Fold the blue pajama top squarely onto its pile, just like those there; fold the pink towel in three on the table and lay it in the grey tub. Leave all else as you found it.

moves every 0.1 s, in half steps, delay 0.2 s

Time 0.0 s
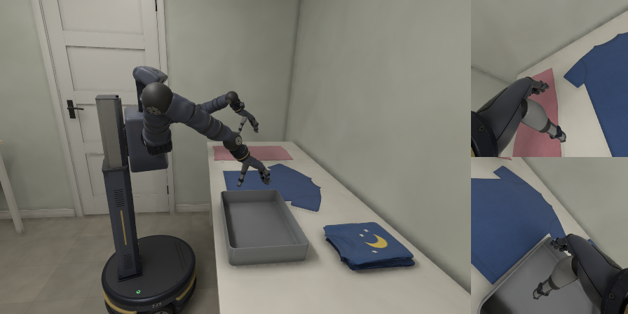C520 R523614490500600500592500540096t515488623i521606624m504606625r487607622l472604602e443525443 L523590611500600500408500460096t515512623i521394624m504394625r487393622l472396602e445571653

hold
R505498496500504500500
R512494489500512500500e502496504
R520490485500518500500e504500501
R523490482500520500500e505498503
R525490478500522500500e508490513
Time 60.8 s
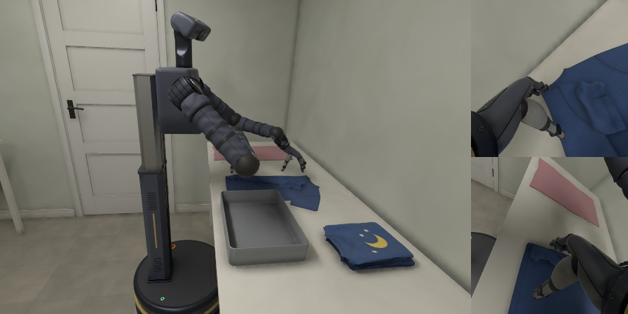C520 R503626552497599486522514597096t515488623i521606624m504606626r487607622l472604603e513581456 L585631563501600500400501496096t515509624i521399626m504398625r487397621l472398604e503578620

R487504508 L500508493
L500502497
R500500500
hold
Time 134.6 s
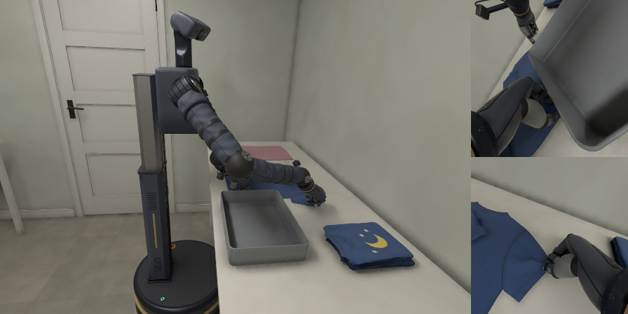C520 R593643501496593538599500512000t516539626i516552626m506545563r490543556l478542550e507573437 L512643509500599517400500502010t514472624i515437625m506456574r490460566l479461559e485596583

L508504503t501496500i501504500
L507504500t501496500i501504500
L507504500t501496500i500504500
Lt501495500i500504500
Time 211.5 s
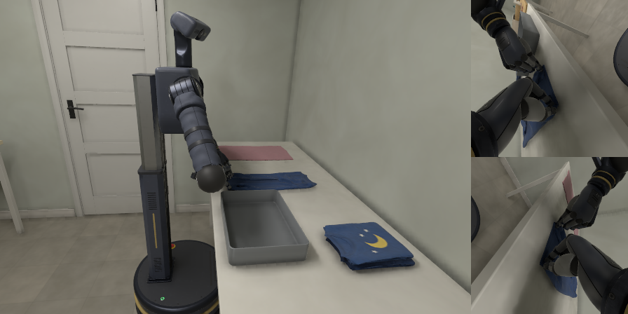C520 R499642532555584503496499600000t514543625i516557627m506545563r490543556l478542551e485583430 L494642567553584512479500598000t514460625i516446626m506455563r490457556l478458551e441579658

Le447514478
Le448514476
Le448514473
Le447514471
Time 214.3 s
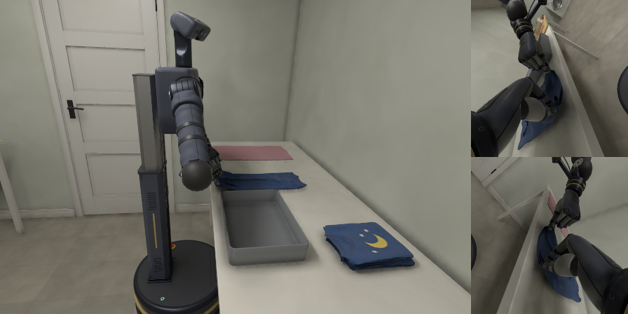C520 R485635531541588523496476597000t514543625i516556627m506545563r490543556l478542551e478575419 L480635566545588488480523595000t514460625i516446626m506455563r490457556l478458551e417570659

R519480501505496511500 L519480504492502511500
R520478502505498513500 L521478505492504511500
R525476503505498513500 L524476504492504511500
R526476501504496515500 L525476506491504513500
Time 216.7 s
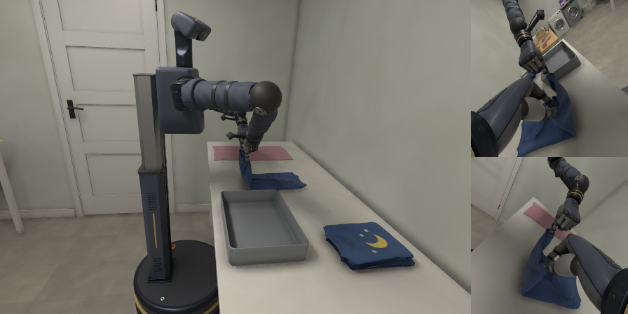C520 R519604535500597524496476597000t514543625i516556627m506545563r490543556l478542551e523520433 L514604570506597477480523595000t514460625i516446626m506455563r490457556l478458551e462558668

hold
hold
hold
hold
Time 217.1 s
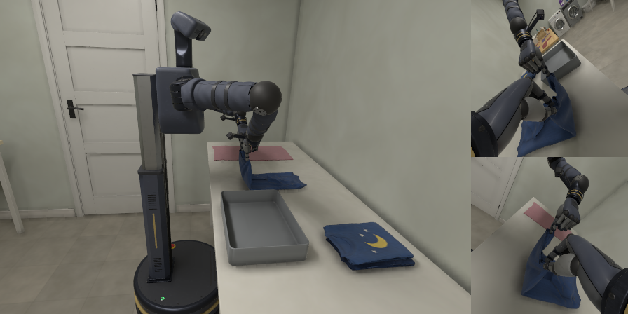C520 R519604535500597524496476597000t514543625i516556627m506545563r490543556l478542551e523520433 L515604571506597477479523595000t514460625i516446626m506455563r490457556l478458551e462558668

R518490505497498505500 L520488502504500505500
R539480507494498508500 L540478506504502508500
R548478509495500504500e522402574 L541480507504502508500
R534486507493502503500e506454536 L531488507503500507500
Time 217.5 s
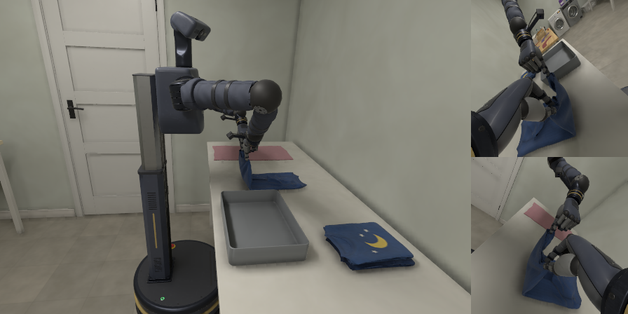C520 R521602535498597523496477597000t514543625i516556627m506545563r490543556l478542551e527508442 L517602570504598479479521595000t514460625i516446626m506455563r490457556l478458551e466559667

R522490500495500504500e502478518 L522488500502500504500
R521488498496500502500e500482517 L521488498503500502500
R529490501495500504500e502480521 L529488501504502505500
R543490508493500507500e507480529 L543490508504502508500
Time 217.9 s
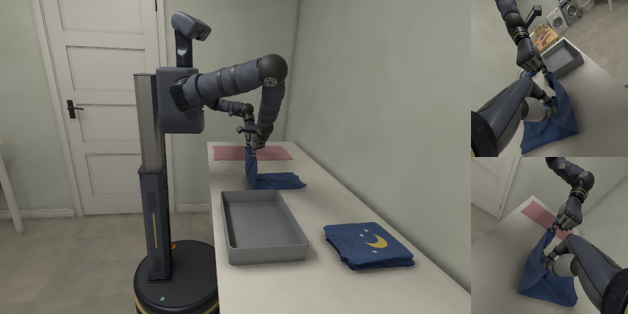C520 R528599536495598519496481598000t514543625i516556627m506545563r490543556l478542551e528500448 L523599572500598481479519596000t514460625i516446626m506455563r490457556l478458551e471559665

R551494511491500509500e509484533 L552494509506500509500
R550498508493500507500 L551498507505500506500
R548504504494500505500 L548504504505498506500
R550508506495502504500 L549508507505498506500
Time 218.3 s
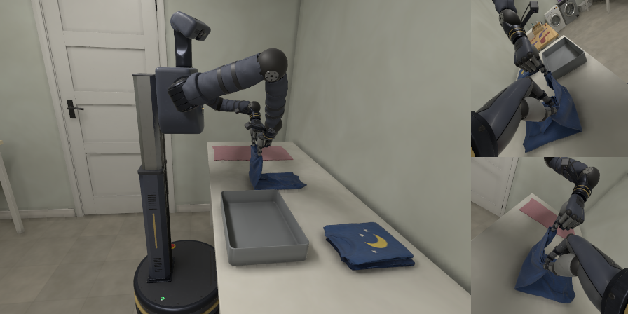C520 R537598537491599514497486599000t514543625i516556627m506545563r490543556l478542551e529497455 L532598573494599484479514597000t514460625i516446626m506455563r490457556l478458551e480560661

R549514507497504505500e514516525 L549516507504498505500
R550520508497504505500e516524523 L550520508504498505500
R549524507495502504500e517524529 L549524507504496505500
R549524507495502504500 L549524507504496505500
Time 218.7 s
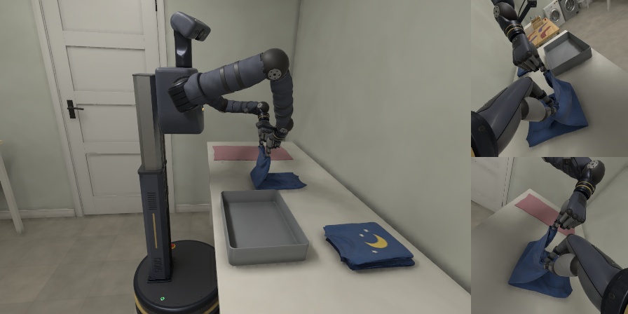C520 R547600538487599511499489599000t514543625i516556627m506545563r490543556l478542551e532499461 L543600575490599487477510597000t514460625i516446626m506455563r490457556l478458551e487562656

R544524507495502504500 L544526507504498505500
R541526507496502502500e515536520 L543524505504498505500
R540526506496504502500e514542512 L541524504
R538526505e512542511 L538526505503498502500
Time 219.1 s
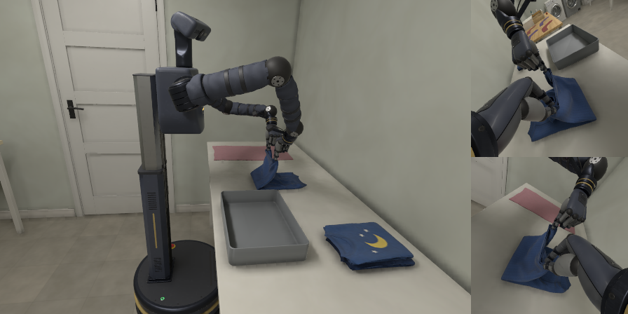C520 R557605539484599507500493600000t514543625i516556627m506545563r490543556l478542551e536505467 L553605576486598489475507597000t514460625i516446626m506455563r490457556l478458551e493563650

R535526505497502500500e511542512 L535526505
R535526505e509542509 L534526504503498500500
R533526506498502499500e507542507 L532526503503498500500
R531528505498502499500e505544506 L531528505503498500500
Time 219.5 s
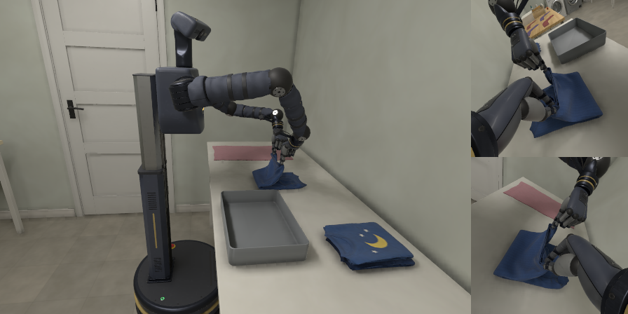C520 R565611540483598505502495600000t514543625i516556627m506545563r490543556l478542551e538514469 L561611577484598491474505596000t514460625i516446626m506455563r490457556l478458551e498564644

R529530503e504544508 L529528503503498500500
R528530502497502500500e505546511 L529530503
R527530504e502546511 L527530504503498500500e509504484
R525530503e501546513 L525530503e516502474
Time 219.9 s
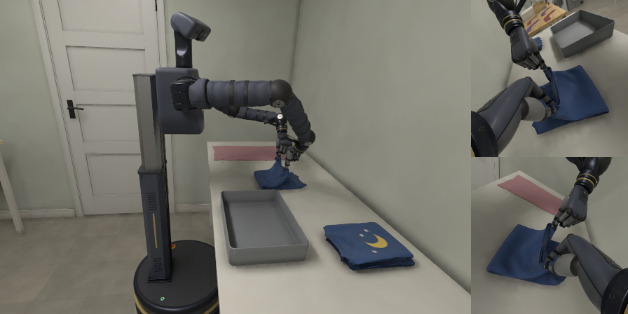C520 R572617541483598504503496600000t514543625i516556627m506545563r490543556l478542551e539524471 L567617578484598493472503596000t514460625i516446626m506455563r490457556l478458551e501565639

R524528504498500499500e499546512 L525528503
R522528503498502499500e500544514 L522528503503500500500
R519530504498502499500e499542516 L518530503503498500500
R519528504498502499500 L519528501
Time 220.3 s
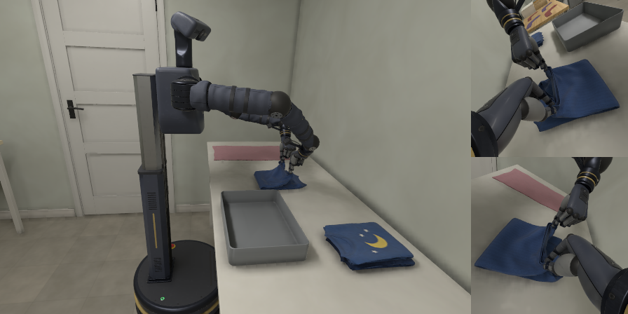C520 R577623542483598503504498600000t514543625i516556627m506545563r490543556l478542551e539534474 L573624579484598493472502596000t514460625i516446626m506455563r490457556l478458551e505566633

R518526503 L518528503
R516526501498500499500e497536522 L518524503503500500500
R512520501e495532514 L512518501
L506508499
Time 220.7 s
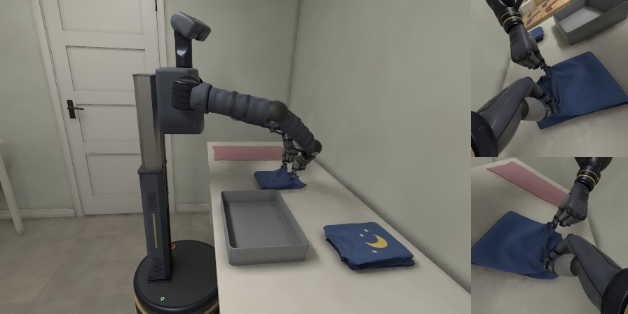C520 R581629543483599502505499600000t514543625i516556627m506545563r490543556l478542551e538541478 L577630579484598494471501596000t514460625i516446626m506455563r490457556l478458551e508567628

hold
hold
hold
hold
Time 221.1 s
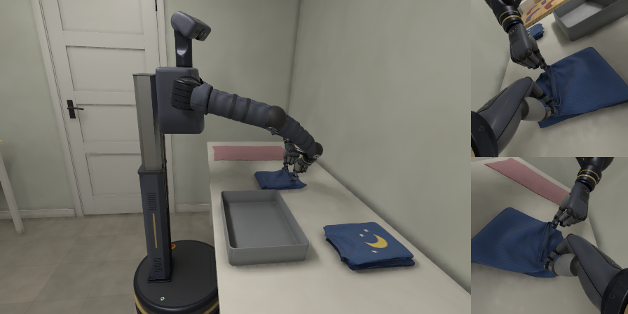C520 R582631543483599502505499600000t514543625i516556627m506545563r490543556l478542551e538543479 L578631579484599495471500596000t514460625i516446626m506455563r490457556l478458551e508567626

hold
hold
R501500498499500502500
hold
R498500499
